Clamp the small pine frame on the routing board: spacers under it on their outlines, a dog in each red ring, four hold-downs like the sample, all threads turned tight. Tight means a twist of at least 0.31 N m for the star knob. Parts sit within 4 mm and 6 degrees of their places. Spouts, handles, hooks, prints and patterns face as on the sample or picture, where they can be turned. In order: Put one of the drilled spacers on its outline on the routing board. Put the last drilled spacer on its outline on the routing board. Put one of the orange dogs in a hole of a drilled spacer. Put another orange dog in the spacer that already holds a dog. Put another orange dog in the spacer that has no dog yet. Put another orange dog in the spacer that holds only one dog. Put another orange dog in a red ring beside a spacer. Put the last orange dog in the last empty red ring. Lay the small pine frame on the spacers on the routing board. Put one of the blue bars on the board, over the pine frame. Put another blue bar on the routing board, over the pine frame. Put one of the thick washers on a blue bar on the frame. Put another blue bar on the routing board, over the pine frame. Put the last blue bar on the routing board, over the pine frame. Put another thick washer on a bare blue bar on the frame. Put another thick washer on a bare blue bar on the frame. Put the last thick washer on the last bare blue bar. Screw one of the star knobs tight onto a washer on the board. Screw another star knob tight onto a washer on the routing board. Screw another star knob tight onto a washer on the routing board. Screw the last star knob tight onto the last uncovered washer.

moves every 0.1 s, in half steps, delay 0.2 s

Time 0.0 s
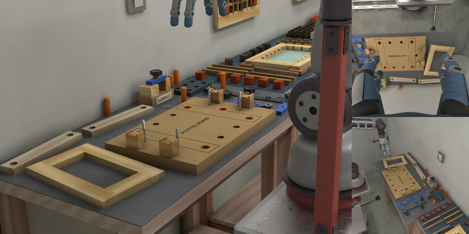C520 R508546566501600500443500418126t518426647i518574647m482574647r482426647e576476502

hold
B500496500
B500485500
B500470500
B500456500
B500446500
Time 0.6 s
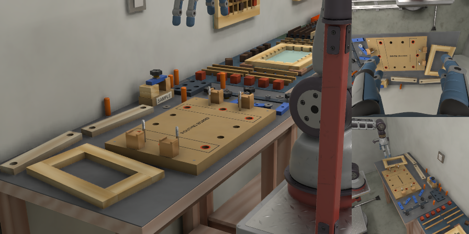C520 R510546569501600500443500418126t518426647i518574647m482574647r482426647e577476503

B500440500
B501438500
B501440500
B500446500
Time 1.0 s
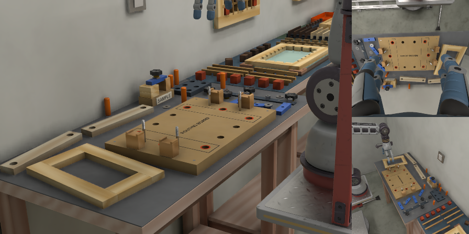C520 R523546588501600500443500418126t518426647i518574647m482574647r482426647e589476521

B500456500
B500469500
B500484500
hold
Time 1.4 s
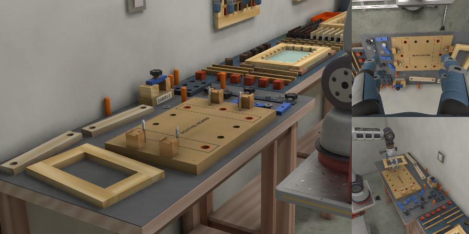C520 R535546606501600500443500418126t518426647i518574647m482574647r482426647e602476540

hold
hold
hold
hold
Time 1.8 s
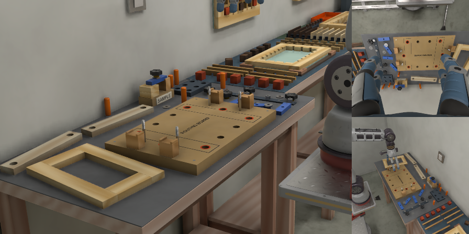C520 R536546608501600500443500418126t518426647i518574647m482574647r482426647e604476543

R500502500
R499512502e497512501
R497528501e497530501
R497544501e497542501
R500550500e498544499
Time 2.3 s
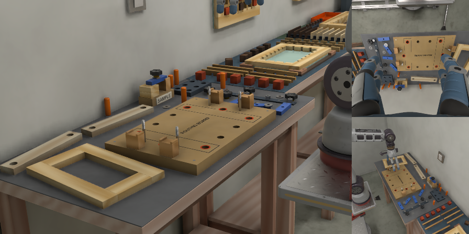C520 R536548608501600500443500418126t518426647i518574647m482574647r482426647e604477543

R502550501e498544499
R501544498e499544497
R501530498e502544496
R503514499e502528496
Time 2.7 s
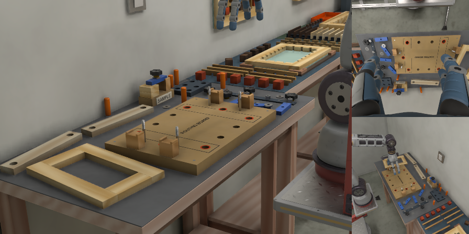C520 R536558608501600500443500418126t518426647i518574647m482574647r482426647e603486543

R503502499
hold
hold
hold
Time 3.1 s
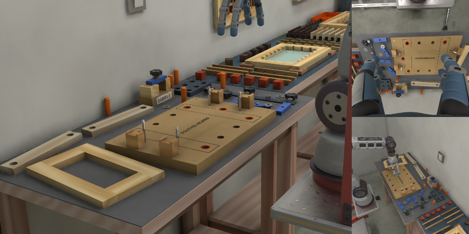C520 R536561608501600500443500418126t518426647i518574647m482574647r482426647e604492543

R489498503t500502500i500498500m500498500r500502500
R476500507500498500500t500505500i500495500m500495500r500505500
R452518513500492500500t500508500i500492500m500492500r500508500
R431540518500482500500t500510500i500490500m500490500r500510500
R415556523500468500500t500510500i500490500m500490500r500510500
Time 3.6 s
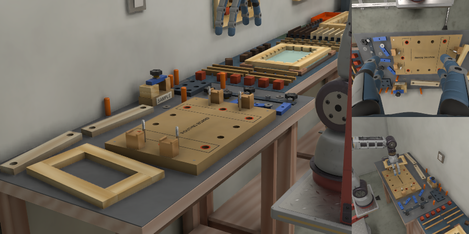C520 R534561608501600500444500417126t518429647i518571647m482571647r482429647e602491544

R410562524500458500500t500508500i500490500m500490500r500510500
R410564524499450502500t500506500i500489500m500489500r500511500
R410564524499448502500t500505500i500489500m500489500r500511500
R410562524501448503500t500506500i500489500m500489500r500511500
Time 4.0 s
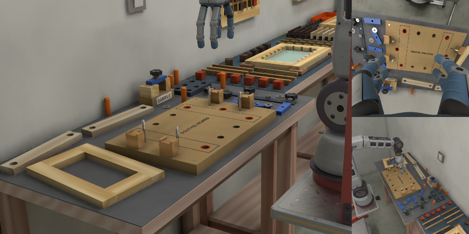C520 R518571613501600500462500407101t518441647i518559647m482559647r482441647e590491556

R408564523501448503500t500507500i500489500m500489500r500511500
R410564524501448503500t500508500i500490500m500490500r500510500
R409564526502448501500t500508500i500496500m500496500r500504500
R409564526502448501500t500508500i500496500m500496500r500504500
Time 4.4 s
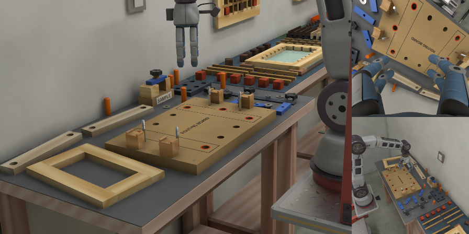C520 R501582617501600500495500400083t518448647i518547647m482547647r482453647e572493567

R408564523499448502500t500503500i500499500m500499500r500501500
R410564524499448502500t500507499i500483497m500483497r500517497
R410562524501448503500t500501500i500499500m500499500r500501500
R410562524502450501500t500503500i500502500m500502500r500498500
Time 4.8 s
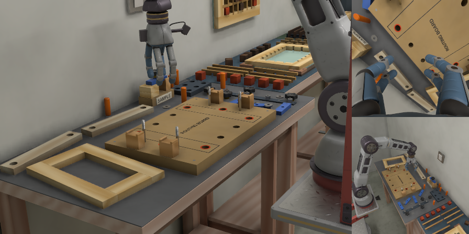C520 R479598623501600500537499407066t518458647i518539647m482539647r482461647e554501577

R412564525500452500500
R415562523499462502500
R424556518501476503500
R447546515501488503500
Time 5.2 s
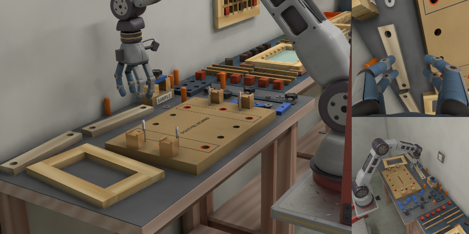C520 R462609627501600500565499424059t518461647i518536647m482536647r482464647e536513585

R470536509
R486516504
hold
hold
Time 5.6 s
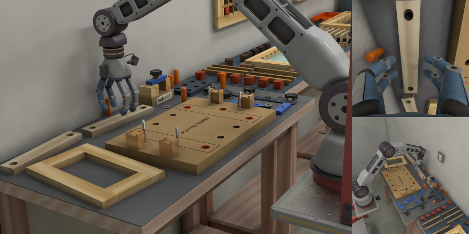C520 R448621631501600499576499435060t518462647i518538647m482538647r482462647e525524590

R502500501
R502502501
R503508499
R503514499
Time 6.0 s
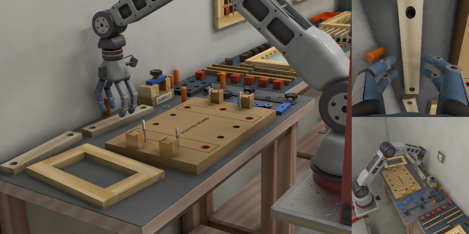C520 R448622631500600499576499435060t518462647i518538647m482538647r482462647e525524590

R503524499
R503528499503500499500
R501528498
R500520500500500500500
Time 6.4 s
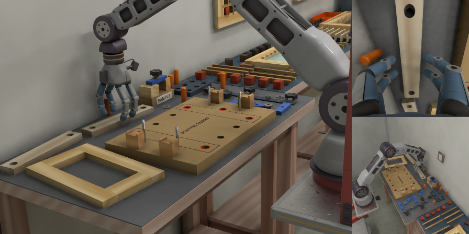C520 R448625631500600500576500435060t518462647i518538647m482538647r482462647e524525590

R500512500
hold
hold
hold
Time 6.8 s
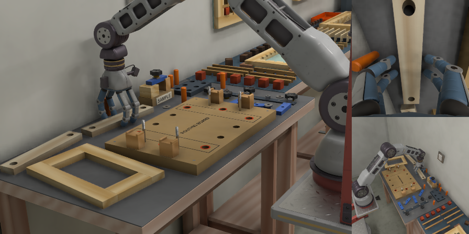C520 R448629631501600500576500435060t518462647i518538647m482538647r482462647e523526591

Rt500502500i500498500m500498500r500502500
R500502500t500505500i500495500m500495500r500505500
Rt500508500i500491500m500491500r500509500
Ri500494500m500494500r500510500
Rt500505500i500495500m500495500r500505500
Ri500498500m500498500r500501500
Rt500514496i500480494m500479494r500520494
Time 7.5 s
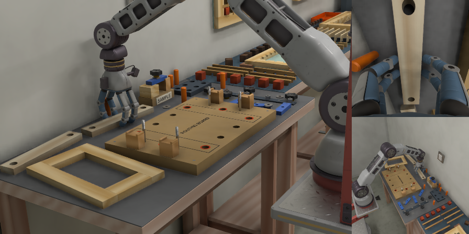C520 R448629631501600500576500435046t518469647i518531647m482531647r482470647e523526591

Rt500527489i500461483m500461483r500539483
Rt500537482i500450472m500450472r500550471
Rt500535484i500452474m500452474r500548473
Rt500533485i500453475m500453475r500546475
R499498502i500453476r500545476
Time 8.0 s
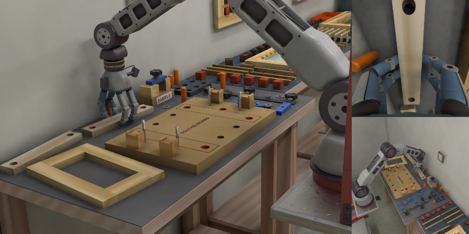C520 R448629631501600500576500435040t518473646i518529646m482529646r482473646e523526591

R499488502t500532486i500454476m500454476
R500476500500502500500
R504454497500506500500t500531486i500455477m500455477r500544477
R510436490500514500500
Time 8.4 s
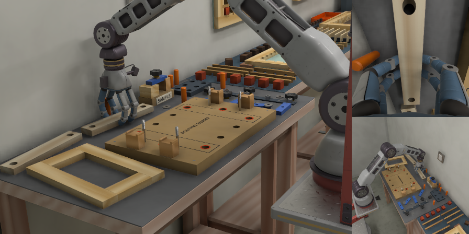C520 R448628631500600500576500435039t518473646i518529646m482529646r482473646e523526591

R530428469500536500500
R553436444500554500500
R570452429500566500500i500454477m500454477
R577470421498570499500m500454476
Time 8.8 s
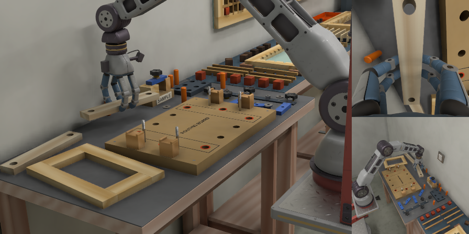C520 R453615627500600500563500422040t518473646i518529646m482529646r482473646e528519587

R579480417498570499500
R577484416498570499500
R574490413500570500500
R569498410498570499500
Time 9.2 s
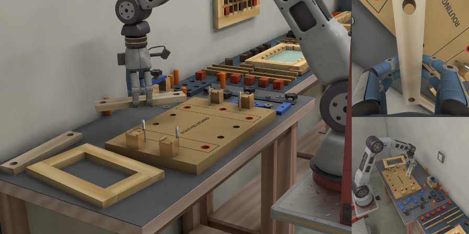C520 R468609610500600500518500402040t518473646i518529646m482529646r482473646e543506576

R559506402498570499500
R549516401498568499500
R539530405498556499500
R531540421498542499500
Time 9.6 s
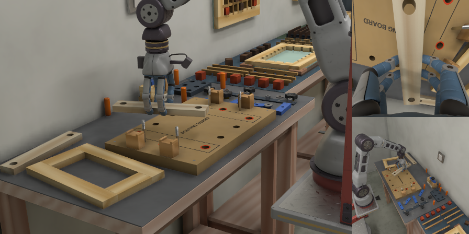C520 R482609591500600501467500405040t518473646i518529646m482529646r482473646e557497566

R518544450498524499500
R506538480
R502524496498502499500
hold
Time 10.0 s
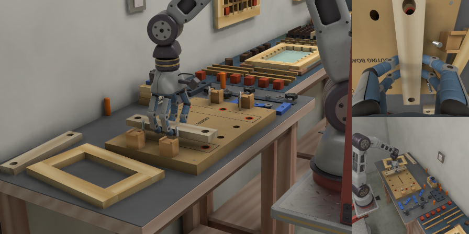C520 R487618577500600500444500417039t518473646i518529646m482529646r482473646e560496560

R500498500500500500500
hold
R499500502
R498502504
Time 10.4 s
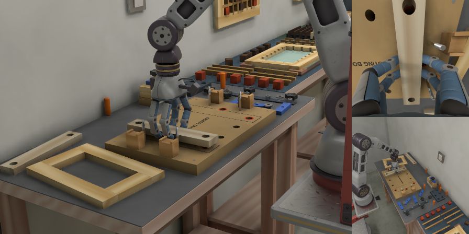C520 R488620576501600500444500417039t518473646i518529646m482529646r482473646e558497561

R498504504
R499506502
R500510500
R500510500
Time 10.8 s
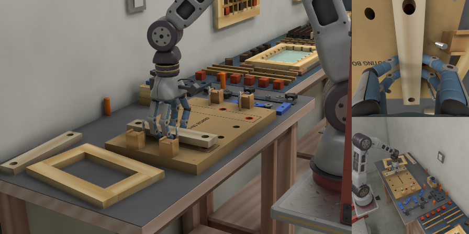C520 R487620577501600500444500417039t518473646i518529646m482529646r482473646e558497561

R500510500
R500506500
hold
hold
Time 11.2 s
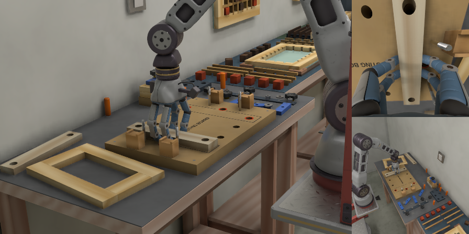C520 R487622577501600500444500417039t518473646i518529646m482529646r482473646e556497561

Rt500524491i500463485m500463485r500535485
Rt500508498i500487497m500487497r500513497
R500498500t500499500i500500501m500500501r500500501
Ri500501500m500501500r500499500
hold
R500498500t500500499i500500499m500500499r500500499
R500484500t500498500i500502500m500502500r500498500
R500464500500502500500t500493500i500506500m500506500r500493500
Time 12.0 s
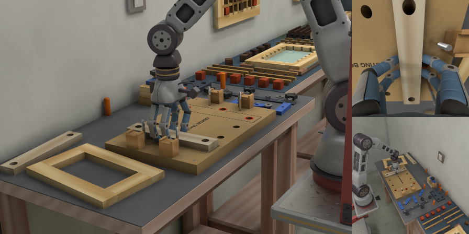C520 R487622577501600500444500417044t518471646i518531646m482531647r482470646e556497561

R496434500500510500500t500492501i500507500m500507500r500492500
R488414498501522503500i500505500m500505500r500494500
R459416496501538503500t500498500i500502500m500502500
R428436495501550503500
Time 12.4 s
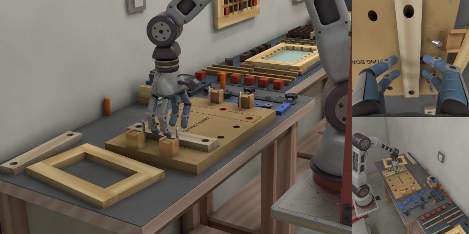C520 R487615577501600500442500419055t518465646i518536646m482536646r482465646e561496560

R403470495501558503500
R392496494500560504500
R384518497500560504500
R386522497500560504500
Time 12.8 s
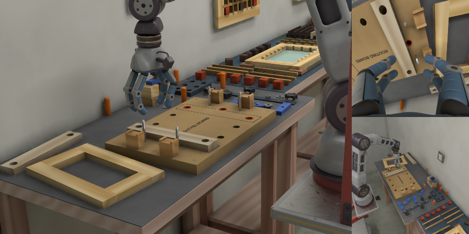C520 R474601576498600501418499443059t518463646i518538646m482537646r482462646e558497560

R386526500499560506500
R390528502501560507500
R389532504501560507500
R389532504498560508500
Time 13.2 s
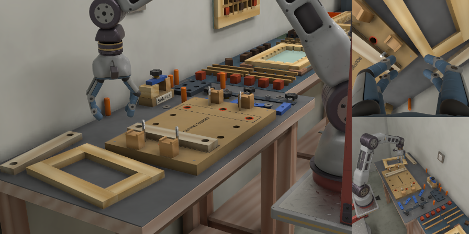C520 R450605576496600503402497483059t518463646i518538646m482538646r482462646e538506561

R389534504498560508500
R391534505498558508500
R395532505499548506500
R406530506499532506500
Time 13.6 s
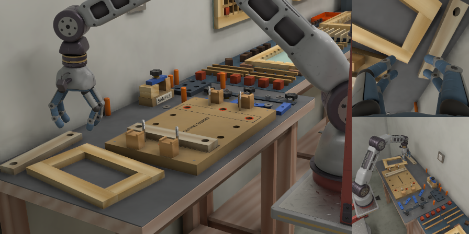C520 R426612577494600504404493526059t518463646i518538646m482538646r482462646e519521562

R431528502498516504500
R459524501499506502500
R481514501
hold
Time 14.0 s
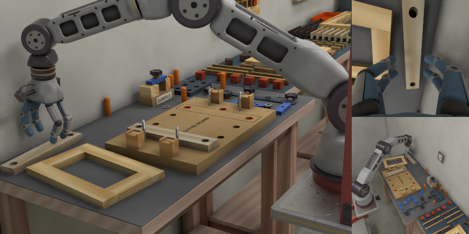C520 R408618577492600505414491549059t518463646i518538646m482538646r482462646e504539563

hold
hold
R500508500
R502518501
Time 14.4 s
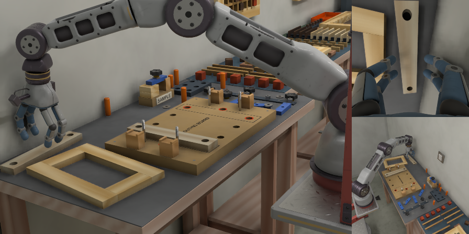C520 R405620578492600505414491551059t518463646i518538646m482537646r482462646e502542563

R502528501
R502532501
R500530500
R500524500
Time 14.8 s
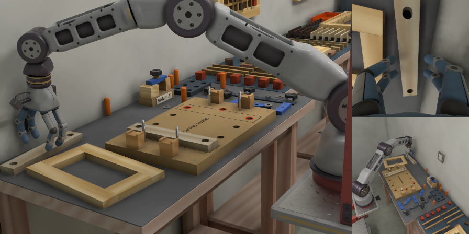C520 R405623578492600505414490550059t518463646i518538646m482537646r482462646e502543564

hold
R500506500
hold
hold
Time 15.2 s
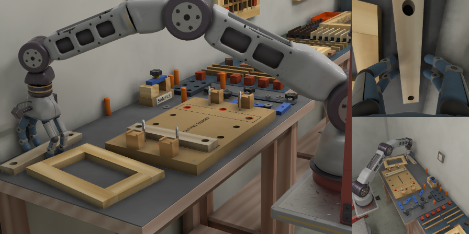C520 R405629578492600505414490550059t518463646i518538646m482537646r482462646e501544564

hold
R500502500t500501500i500498500m500498500r500501500
Rt500505500i500495500m500495500r500505500
Rt500508500i500492500m500492500r500508500
Rt500510500i500494500m500494500r500511500
R500502500t500509499i500487498m500487498r500513498
Rt500520494i500470490m500470490r500529491
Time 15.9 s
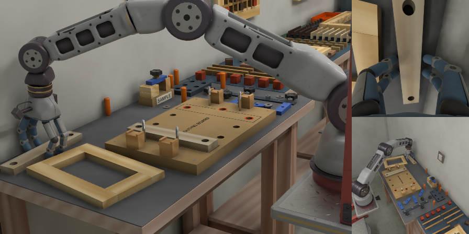C520 R405629578492600505414490550050t518467646i518533646m482533646r482466646e501544564

Rt500531487i500453477m500454477r500543479
Rt500534483i500451473m500452473r500547474
Rt500534484i500453475m500453475
Rr500547475
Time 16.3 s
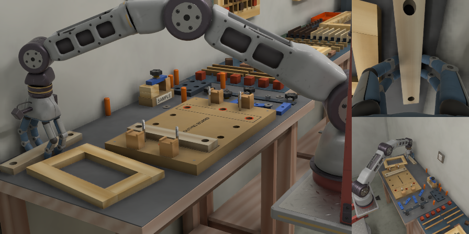C520 R405629578492600505414490550040t518472646i518528646m482528646r482472646e501544564

Ri500453474r500546475
R500498500
R502492501
R506482506
R520470518
R538462534500496500500
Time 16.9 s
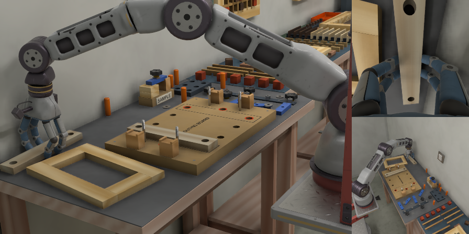C520 R405628578492600505414490550040t518472646i518528646m482528645r482472645e501544564

R558456552500486500500
R572454561501476498500
R578452567501468498500
R578454567499462497500
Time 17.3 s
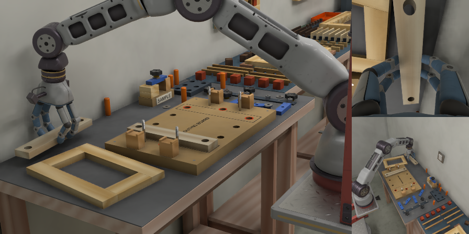C520 R414620586491600505411490545040t518472646i518528646m482528645r482472645e508534567

R579454568499460497500
R583458565499458497500
R589462559499458497500
R594470553501458498500
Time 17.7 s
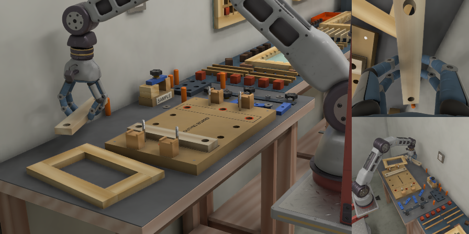C520 R429612598492600503403491522040t518472646i518528646m482528645r482472645e521521573

R599478544501458498500
R604488538501458498500
R608496531499458497500
R611498526499460497500
